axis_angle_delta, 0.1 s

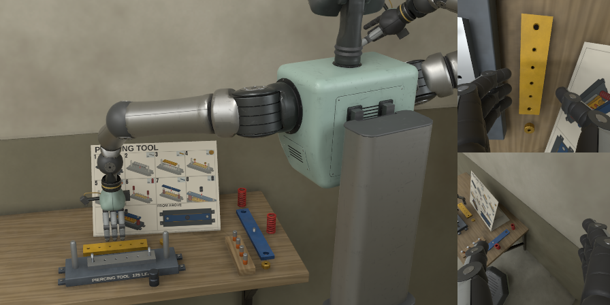R 414 -347 630, 71 33 -62, 51 -85 13, 126, tips 0 -75 145, 23 74 147, 0 74 147, -23 74 147. L 581 439 75, 2 0 -100, 96 -28 2, 62, tips 0 41 145, 23 -39 147, 0 -39 147, -23 -39 147. Base. Camera -1102 933 1106, 81 -43 -41, -47 -88 1

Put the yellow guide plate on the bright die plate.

right position: -0.3 0.0 0.1; rotation: -0.07 -0.99 0.13 0.2
left position: -0.1 0.1 -1.0; rotation: -0.37 0.92 0.10 0.7; gripper: 6.3; thumb: 0.0 0.1 0.0; index: 0.0 0.0 0.0; middle: 0.0 -0.1 0.0; ring: 0.0 0.0 0.0
base: 0.0 0.0 0.0
